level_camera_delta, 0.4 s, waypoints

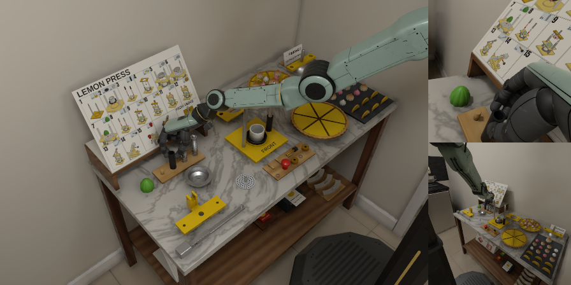R -160 1030 970, -20 94 -29, -97 -15 19, 16, tips 20 39 148, 31 75 150, 8 74 149, -13 49 72. Base. Camera 1116, -1 71 70, 100 1 0

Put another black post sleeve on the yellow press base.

R500489500499501499486t501516495i499492498m500492497r500502496 B500500501
